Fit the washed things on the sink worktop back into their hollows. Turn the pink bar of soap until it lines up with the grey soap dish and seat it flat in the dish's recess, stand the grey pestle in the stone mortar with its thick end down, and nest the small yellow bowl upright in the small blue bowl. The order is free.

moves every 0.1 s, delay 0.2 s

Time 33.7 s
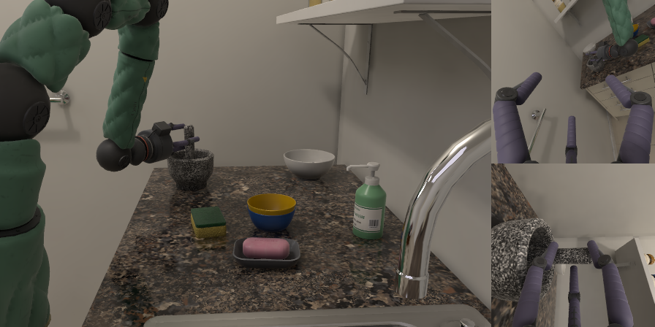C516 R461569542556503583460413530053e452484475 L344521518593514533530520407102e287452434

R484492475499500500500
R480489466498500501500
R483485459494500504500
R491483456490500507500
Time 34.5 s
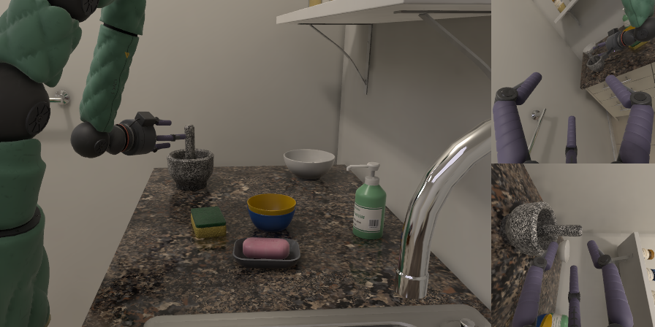C516 R455562523555516582466415540053e449471466 L344521518593513533530520407102e287452434

R504489480497500502500
R502492486
R501495492
hold
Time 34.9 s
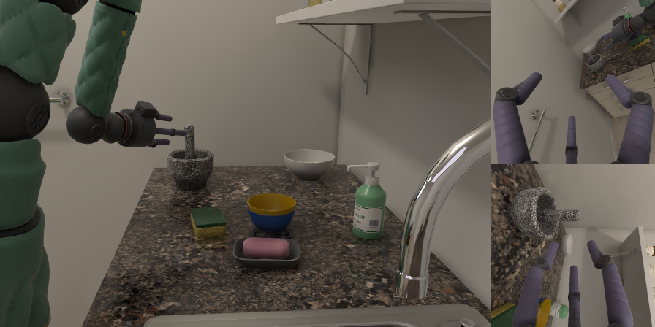C516 R457557514554523581470416545053e451461454 L344521518593514533530520407102e287452434

hold
hold
hold
hold
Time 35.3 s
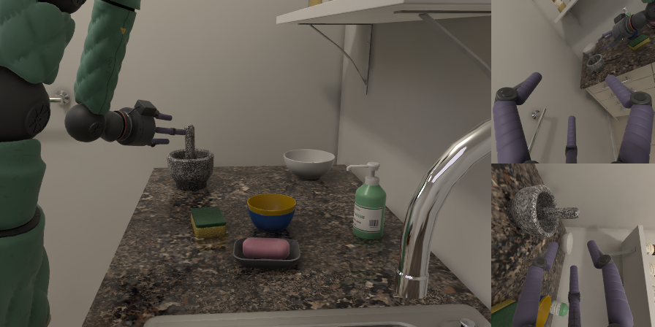C516 R457557513555523580470416545053e451460454 L344521518593514533530520407102e287452434

hold
hold
hold
hold
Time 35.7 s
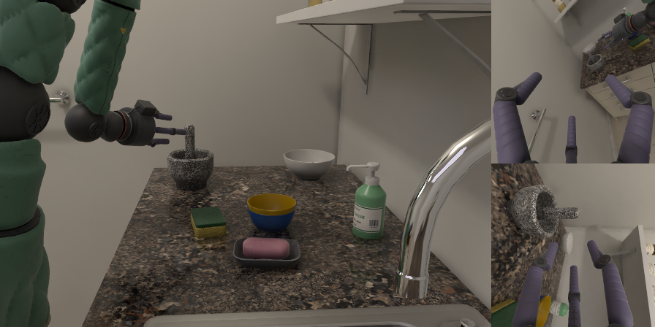C516 R457557513555523580470416545053e451460454 L344521518593514533530520407102e287452434

hold
hold
hold
hold
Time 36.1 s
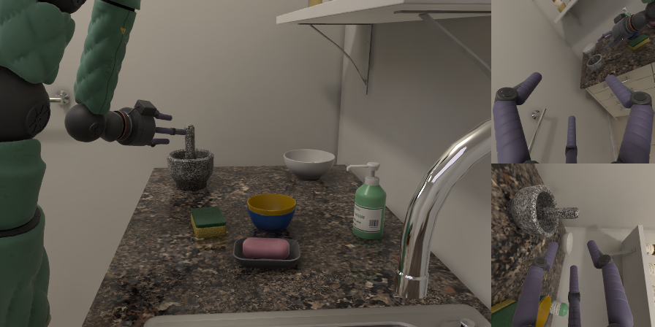C516 R457557513555523580470416545053e451460454 L344521518593514533530520407102e287452434

done
